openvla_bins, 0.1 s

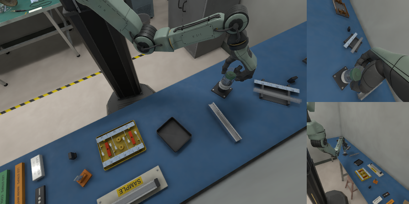R 371 -133 657, -9 47 88, 91 39 -11, 48, tips 19 21 149, 31 89 150, 8 88 150, -14 51 67. Camera 689, -9 -47 -88

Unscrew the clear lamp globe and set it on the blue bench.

128 128 129 125 114 102 73 128 128 128 128 128 128 128 128 128 128 128 128
